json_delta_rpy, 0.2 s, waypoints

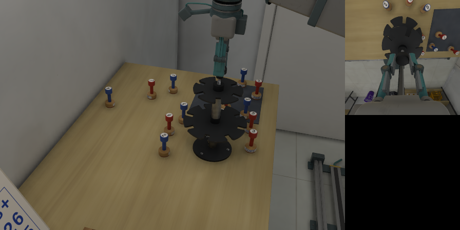R 615 -166 258, 0 0 -100, 0 -100 0, 30. Base. Camera 526 607 664, 21 -79 -58, -96 -27 1

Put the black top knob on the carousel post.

{"arm": {"position": {"x": 0.0, "y": 0.0, "z": -9.0}, "rotation": {"roll": 0.0, "pitch": -0.1, "yaw": 0.0}, "grip": 0.22}}
